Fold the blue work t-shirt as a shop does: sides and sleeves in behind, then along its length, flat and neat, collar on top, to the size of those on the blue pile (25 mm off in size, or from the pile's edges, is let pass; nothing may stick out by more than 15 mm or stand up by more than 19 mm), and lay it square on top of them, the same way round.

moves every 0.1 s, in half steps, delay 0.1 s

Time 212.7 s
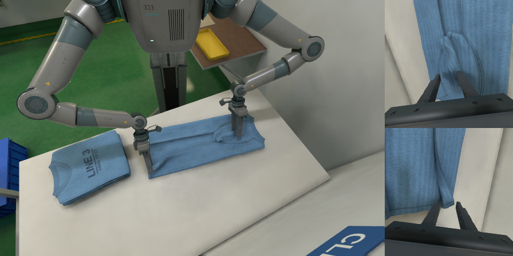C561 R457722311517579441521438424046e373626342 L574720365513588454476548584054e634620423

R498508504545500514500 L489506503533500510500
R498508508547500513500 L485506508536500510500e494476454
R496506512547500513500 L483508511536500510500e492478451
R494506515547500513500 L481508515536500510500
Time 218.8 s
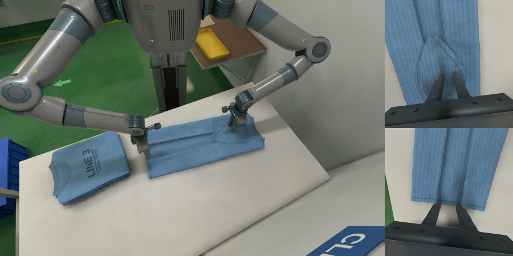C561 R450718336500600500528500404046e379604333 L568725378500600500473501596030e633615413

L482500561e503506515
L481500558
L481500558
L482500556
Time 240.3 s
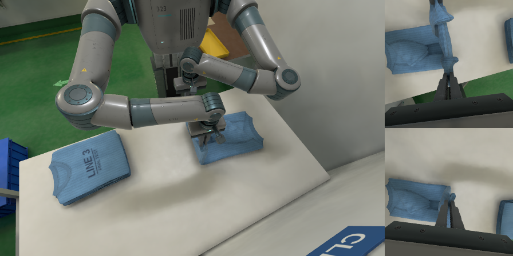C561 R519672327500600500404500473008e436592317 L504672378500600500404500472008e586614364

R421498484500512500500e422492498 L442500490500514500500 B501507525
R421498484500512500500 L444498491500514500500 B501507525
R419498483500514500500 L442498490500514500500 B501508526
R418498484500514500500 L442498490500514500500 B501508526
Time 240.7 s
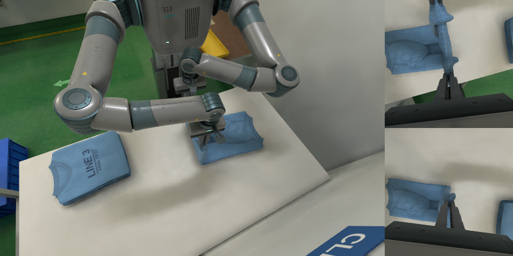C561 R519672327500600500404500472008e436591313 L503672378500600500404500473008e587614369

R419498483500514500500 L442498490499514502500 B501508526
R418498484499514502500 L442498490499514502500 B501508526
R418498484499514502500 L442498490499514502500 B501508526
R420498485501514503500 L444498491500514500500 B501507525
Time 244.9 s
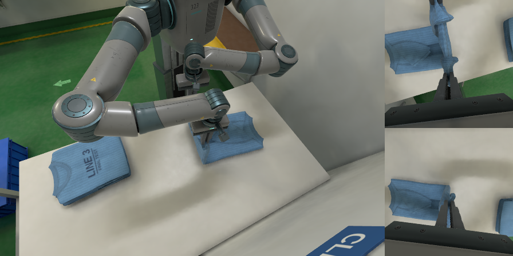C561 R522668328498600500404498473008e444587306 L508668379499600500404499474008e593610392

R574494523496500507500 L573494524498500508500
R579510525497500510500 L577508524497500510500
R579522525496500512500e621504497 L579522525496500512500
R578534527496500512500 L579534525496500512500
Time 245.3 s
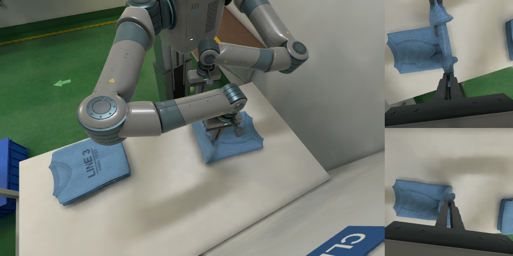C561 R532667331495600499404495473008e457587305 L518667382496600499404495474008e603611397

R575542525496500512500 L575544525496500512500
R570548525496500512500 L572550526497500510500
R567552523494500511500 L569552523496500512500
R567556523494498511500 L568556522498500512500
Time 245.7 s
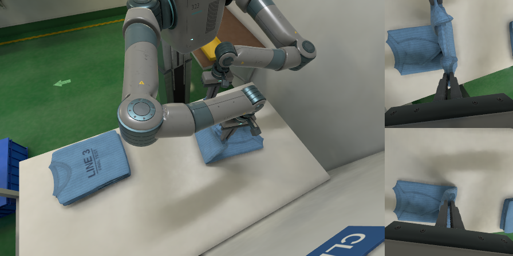C561 R544673334488599498404488474008e475589306 L530673385489599497404489474008e618617408

R566556521494498511500 L566556521496500512500
R565558522497500510500 L565560522496500512500
R566558521497500510500 L565560522497500510500
R563560522497500510500 L565560522497500510500
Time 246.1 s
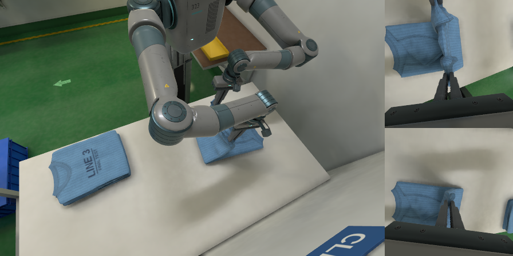C561 R556684338481598495406480474008e495597310 L542683388482598495405481474008e632625427

R563560522494500511500 L563560522496500512500
R561562521494500511500 L564560520496500512500
R561560521495500509500e591538550 L564560520496500512500
R561560521495500509500 L562560519496500512500
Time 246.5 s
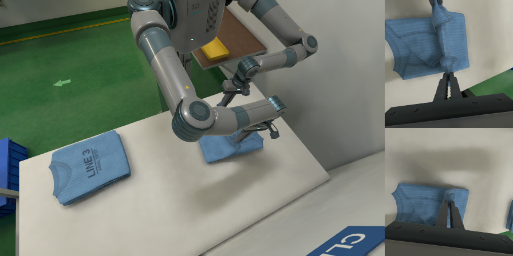C561 R566694341475597494407474474008e509603317 L552693391476597494407475475008e640630443

R562560519495500509500 L561560521497500510500
R562560519495500509500 L561560521495500509500e530510590
R561560521497498510500 L562560519495498509500
R561558521497498510500 L562558519495498509500
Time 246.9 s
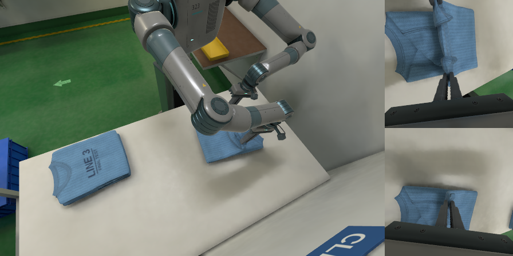C561 R575702343470595492408469475008e520608324 L561702394471595492408470475008e645632454

R560556520495498509500 L561558518497500510500
R554552517496500507500 L556554518497500510500
R548548516496500507500 L551548515498500508500
R543542513 L543542513496500507500
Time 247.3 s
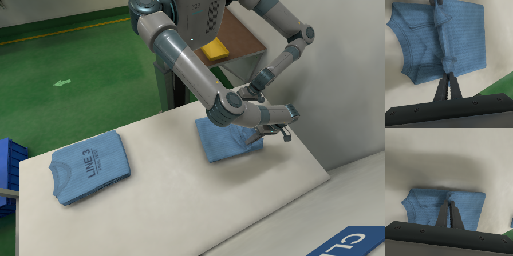C561 R585712346464593491411463475008e532616336 L571711396466593490410464475008e648634467

R536536512498500504500 L537534510497500505500
R529528509496500503500 L529528509
R523522508 L523522508498500504500
R515514506 L515514506
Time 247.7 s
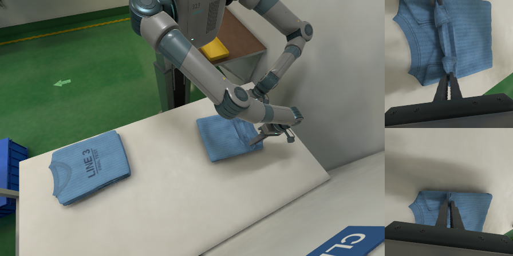C561 R592718348461592490412460475008e540621347 L578718398462592489411461476008e649634474

R509510505499498502500 L512510504
hold
hold
hold
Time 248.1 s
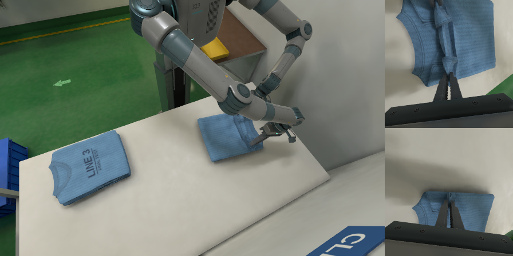C561 R594721349460591489412459475008e543623352 L580720399461591489412460476008e649635476

hold
R500498500 L499500502
R502500501 L501502503
R504502502 L503506504
R501502503501500498511 L501506503502500501511
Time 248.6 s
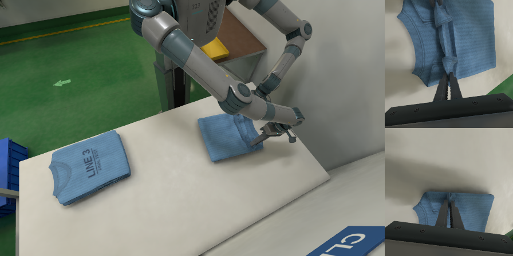C561 R595721349460591489413458475008e544624353 L581720399461591489412460476008e649635476

R496498500 L496502500
R489494499500500500511 L490496497500500500514
R484490496 L487492495
R481490497500500500510 L484490496500500500511
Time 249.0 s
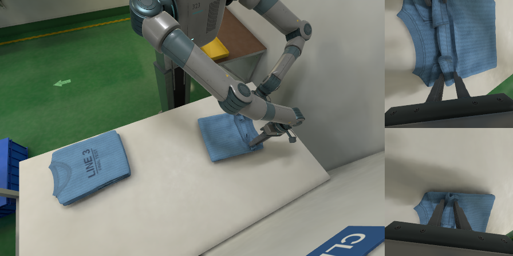C561 R595721349460591489412459475030e544624353 L581721399461591489412459476030e649635476

R481488497 L481490497
R482490495500500500511 L481490497500500500510
R482490495 L482490495
R482490495500502500511 L482490495500500500511
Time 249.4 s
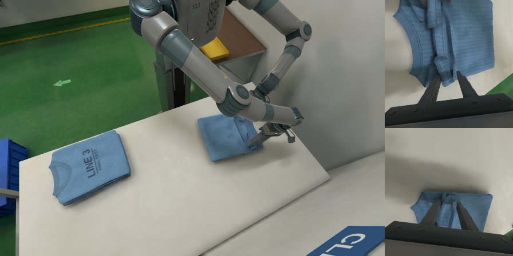C561 R592720348460591489412459475051e541623349 L578720398461591489412459476051e648635475

R481490497 L482490495
R481490497 L484490496
R485492499 L488492498
hold
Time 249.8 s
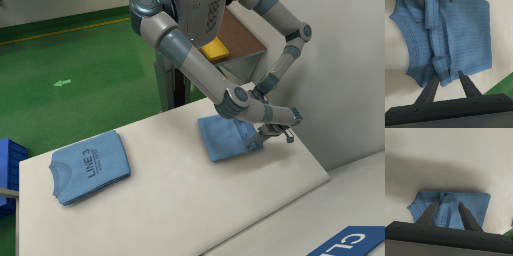C561 R590718348460591489412459476062e539622346 L576718398461591489412459476062e648636473

hold
hold
hold
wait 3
R497502501501500489500e487492482 L496502500503500490500
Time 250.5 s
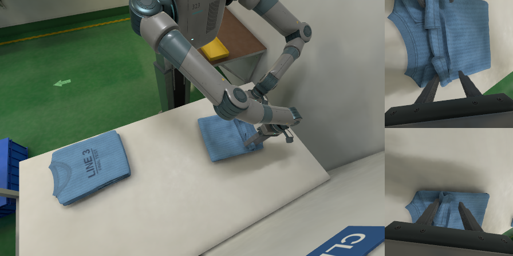C561 R589718347460591489412459476062e539621345 L575718398461591489412459476062e648636473

R497506501505500478500 L497506501506500480500
R498512499508500468500 L497510501509500469500
R500516500511500461500 L500514500512500464500e482500425
R504518502512500459500 L504516500512500459500
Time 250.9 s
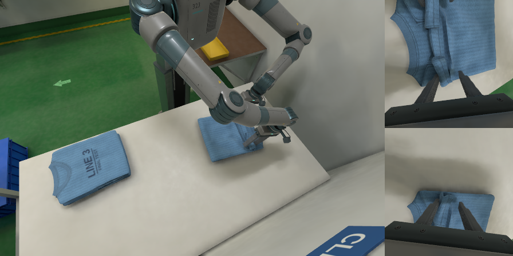C561 R589719347470595491408469475062e534620340 L575719398470595492408469475062e647636469

R509518505513500457500 L510520503513500457500
R514518507511500461500 L516518504510500460500
R520516508511500465500 L521518507510500464500
R530514511508500477500 L530514511506500476500
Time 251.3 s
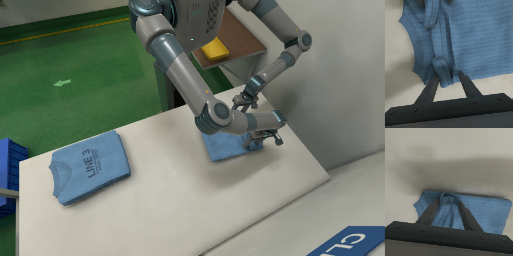C561 R591723348492600497404492473062e522621330 L577722398492600498404492473062e643637457

R538510513 L538510513
R548504516e536508530 L548506516
R555502520e549502539 L556504518
R560500520 L561502518
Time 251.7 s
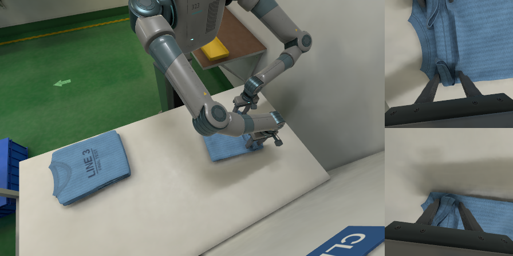C561 R597725349500600500404500473062e520624330 L583724400500600500404500473062e643637455

R561500518 L562502519
R561500518 L562500519
R560500520 L562500519
R560500520 L561498518e520474535
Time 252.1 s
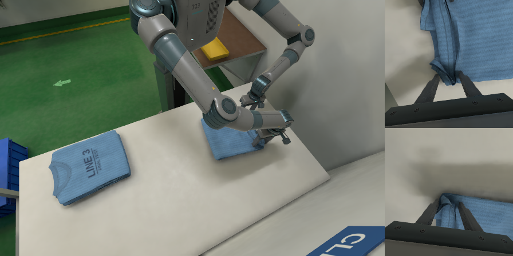C561 R609725352499600500404499474062e531625339 L595725403499600500404499473062e648633464

R560498520 L560500520e520474535
R556498518 L556500518
R553498516 L553500516
R545496512 L545496512
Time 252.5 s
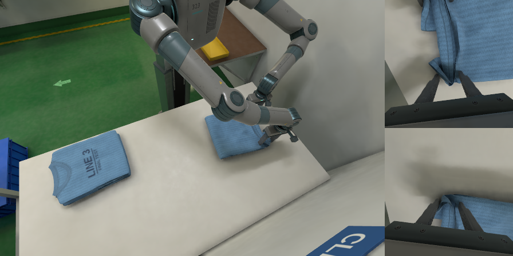C561 R618725355499600500404499473062e539626348 L604725406499600500404500473062e651629470

R537494510 L537494510
R525488508 L525488508
R515480506 L515480506
R503468504 L502468501
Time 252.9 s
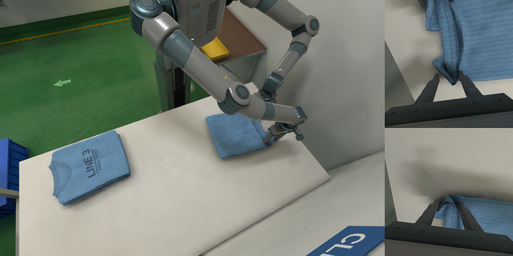C561 R623725357499600500404499473062e543626354 L609724407499600500404499473062e652627474

R494460499 L496460500
R490466497 L492468498
R492478498 L494480499
hold
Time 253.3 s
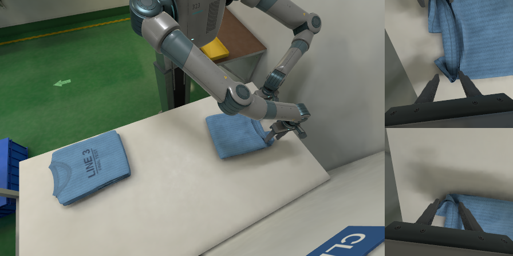C561 R623719357500600500404500473062e543623352 L609719407500600500404500473062e653625474

L497496501
hold
hold
R495498497501500498505 L491498509501500498505
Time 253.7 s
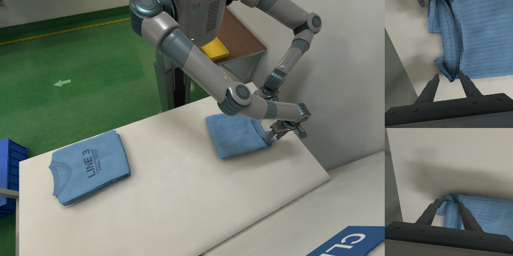C561 R623719357500600500404500474062e543623351 L609719407500600500404500473062e653624474

R494498495501500498510 L485500515501500498510
R493500492 L484502519
R494502495 L485504515500500500500
R496504495 L490506511
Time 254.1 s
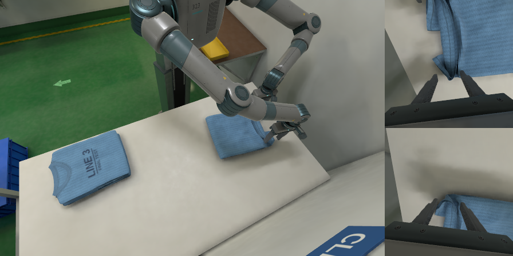C561 R623719356500600500404500473072e542623350 L608719409500600501404500473072e653625475

R496508498 L493510505
R497516501 L496518503
R496522503 L497524501
R497530501 L497530501
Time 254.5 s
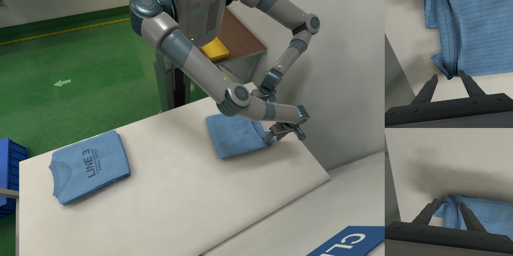C561 R623722355500600501404500473072e542625351 L607722410500600500404500474072e652627475

R496530500 L497532501e495510493
R497524501 L497524501e495508493
hold
hold
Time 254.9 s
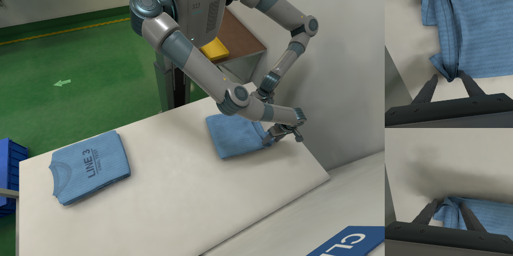C561 R623726355500600501404500474072e543627353 L607726410500600501404500474072e652628475

R496500500498500499490 L497500501500500500490
hold
R497498501 L498498499
R498498499500500500500
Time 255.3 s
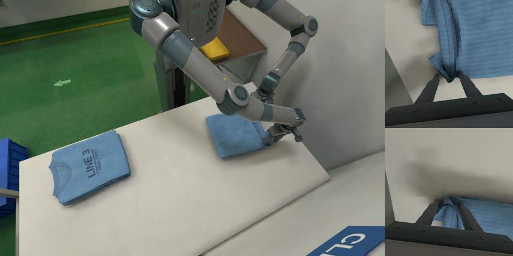C561 R623726355500600500404500473062e543627354 L607726410500600501404500474062e652628475

hold
R497498501
hold
hold
hold
